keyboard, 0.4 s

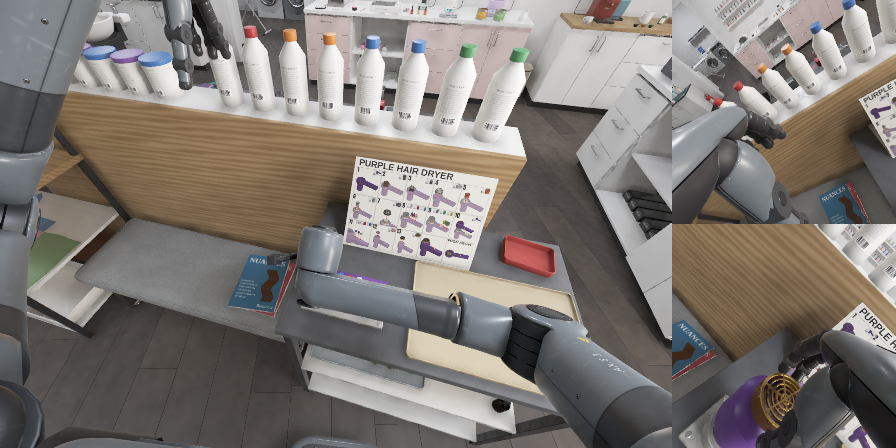R -42 578 396, 1 100 2, 0 -2 100, 68, tips 17 4 123, 27 89 125, 6 89 125, -13 40 66. L -198 154 456, 0 100 0, -10 0 -99, 96, tips 17 13 122, 29 -106 123, 6 -107 125, -18 -107 121. Base. Camera 1624, 0 75 66, 100 0 0

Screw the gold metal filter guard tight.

R> s1 q42
